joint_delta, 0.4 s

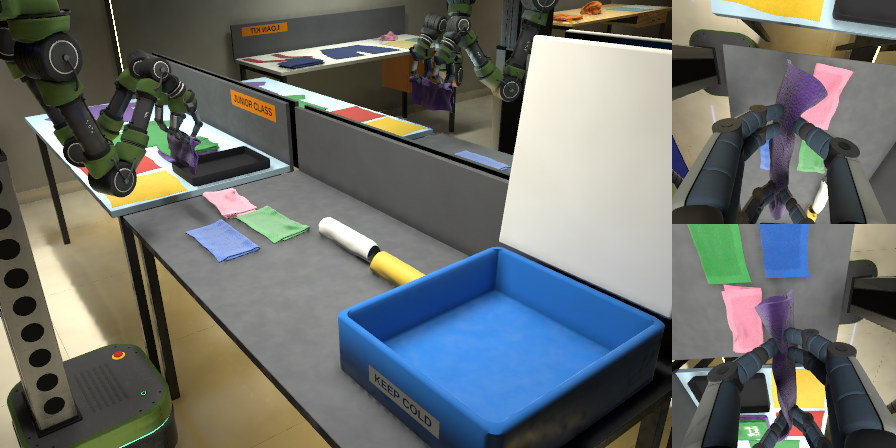R joints -23 12 135 -15 -108 -167, 460 -86 1090, 0 0 -100, -100 0 0, 4, tips 0 -12 145, 12 9 146, -12 9 145. L joints -30 14 131 -19 -108 -163, 462 47 1090, 0 0 -100, 100 -1 0, 3, tips 0 12 146, 12 -8 146, -12 -8 146. Torso joints 668. Base. Camera -242 -1887 1644, 52 74 -42, 81 -59 -4

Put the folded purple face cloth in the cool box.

R501500501500500499496t500526486i500481491m500482492 L500500500499500500497t500474486i500520490m500519490 B500468500
